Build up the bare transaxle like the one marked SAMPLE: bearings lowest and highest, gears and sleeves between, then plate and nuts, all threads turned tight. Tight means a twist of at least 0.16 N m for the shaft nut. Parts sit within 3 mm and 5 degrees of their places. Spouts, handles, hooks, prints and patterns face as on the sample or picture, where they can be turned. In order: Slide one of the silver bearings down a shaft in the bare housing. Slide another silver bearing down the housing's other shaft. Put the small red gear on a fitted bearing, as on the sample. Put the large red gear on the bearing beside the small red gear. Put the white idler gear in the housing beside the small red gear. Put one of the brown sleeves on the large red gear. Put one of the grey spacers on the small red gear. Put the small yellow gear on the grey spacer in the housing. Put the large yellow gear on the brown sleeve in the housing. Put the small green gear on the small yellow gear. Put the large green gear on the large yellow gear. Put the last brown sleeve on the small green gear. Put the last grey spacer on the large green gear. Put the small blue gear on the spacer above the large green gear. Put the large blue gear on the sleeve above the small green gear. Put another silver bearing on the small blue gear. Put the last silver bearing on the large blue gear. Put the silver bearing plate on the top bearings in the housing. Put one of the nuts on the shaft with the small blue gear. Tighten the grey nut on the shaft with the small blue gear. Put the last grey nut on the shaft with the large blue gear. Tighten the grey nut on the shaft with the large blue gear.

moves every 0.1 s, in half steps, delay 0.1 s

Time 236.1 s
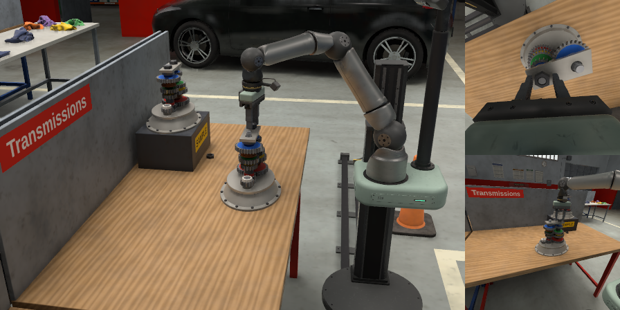C524 R515664679500600500468500405041e593605726

R500500500498392499500
R500502500500394500500
R500500500500428500500e483522523
R500500500500472500500
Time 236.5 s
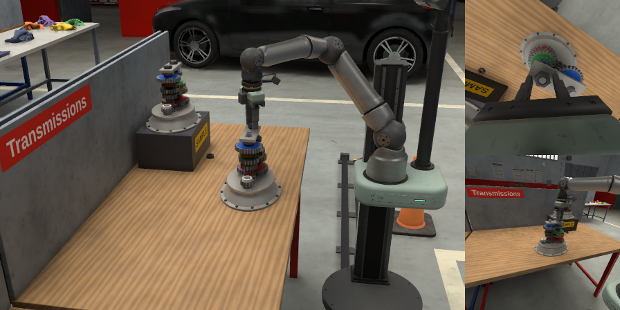C524 R515664679500600500545500410041e588610733

hold
R501500498500502500460
hold
R500500500500500500500
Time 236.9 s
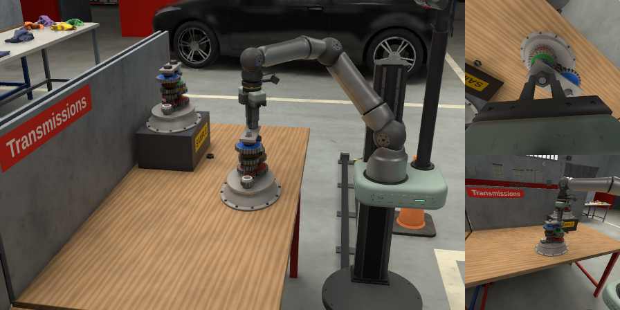C524 R515664679500600500549500413029e587611734

hold
R500500500500504500500
R500500500500538500500
R500500500500582500500
R500500500500604500500
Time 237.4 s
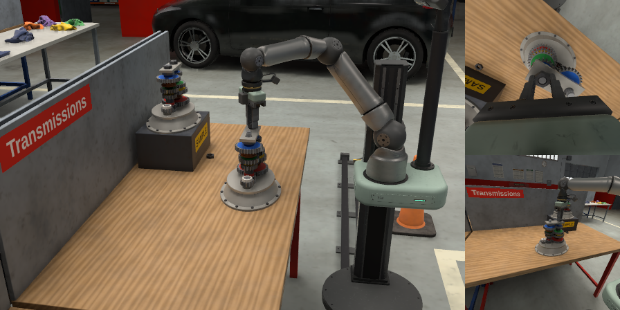C524 R515664679500600500538500408029e588610733

R500500500500608500500
R500500500500608500500e519480472
R500500500500608500500
R500500500500608500500
